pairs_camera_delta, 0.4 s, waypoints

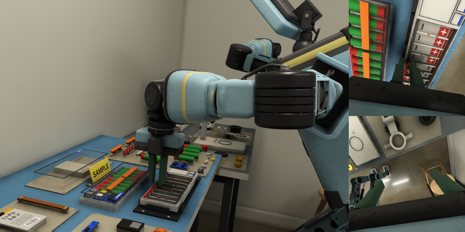R 461 -125 1650, -9 98 18, 40 -13 91, 110. L -44 156 810, -9 98 19, 96 14 -25, 14. Base. Camera 341, 9 -98 -18

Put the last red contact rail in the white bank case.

L: position x=+0 y=-17 z=+1 | base forward=+0 left=+0 turn_left=+0.0
